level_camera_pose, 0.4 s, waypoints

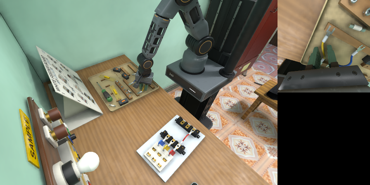R 32 653 680, -1 100 0, -96 -1 29, 22. Base. Camera 1484, 0 72 70, 100 0 0
R508663420499600500404499529022 B500500500

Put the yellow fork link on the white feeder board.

R508663420499600500404499528016
